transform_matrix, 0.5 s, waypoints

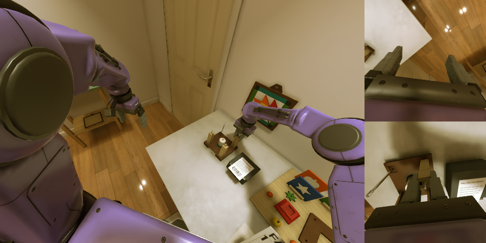R 619 -166 127, 1 0 -100, -62 -79 -1, 23. L 399 330 329, 0 0 -100, 0 100 0, 94. Base. Camera 124 24 714, 65 20 -74, 30 -95 0
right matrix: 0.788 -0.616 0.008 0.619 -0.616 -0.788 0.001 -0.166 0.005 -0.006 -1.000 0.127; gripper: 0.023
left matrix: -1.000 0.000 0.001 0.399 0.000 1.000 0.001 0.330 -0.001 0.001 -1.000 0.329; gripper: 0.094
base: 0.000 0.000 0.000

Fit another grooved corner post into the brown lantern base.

right matrix: 0.788 -0.616 0.006 0.619 -0.616 -0.788 0.002 -0.166 0.003 -0.005 -1.000 0.130; gripper: 0.000
left matrix: -1.000 0.000 0.000 0.401 0.000 1.000 0.001 0.330 0.000 0.001 -1.000 0.329
